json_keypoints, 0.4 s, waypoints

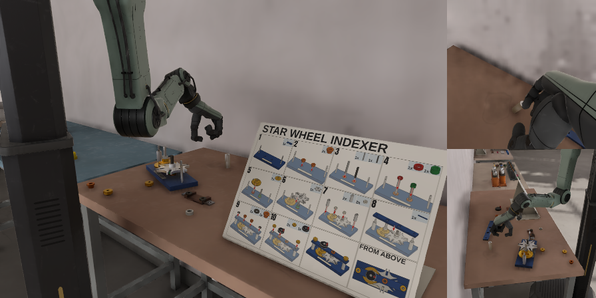R 445 322 113, -1 0 -100, 100 7 -1, 18, tips 22 30 129, 23 82 130, 8 53 89, -13 49 79. Base. Camera -132 -821 442, 48 84 -27, 87 -50 -1
{"arm": {"points": [446.7, 321.9, 233.4, 426.0, 320.4, 113.7, 464.2, 323.1, 113.2], "thumb": [22.2, 29.9, 128.8], "index": [23.0, 82.1, 130.1], "middle": [8.2, 52.7, 89.1], "ring": [-13.5, 48.5, 79.2]}, "base": [0.0, 0.0, 0.000]}

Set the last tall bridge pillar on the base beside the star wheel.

{"arm": {"points": [518.9, 303.2, 203.2, 499.7, 300.2, 83.2, 537.8, 305.8, 83.1], "thumb": [22.2, 29.7, 128.8], "middle": [8.2, 52.6, 88.6], "ring": [-13.5, 48.6, 79.0]}, "base": [-0.1, 0.0, 0.000]}
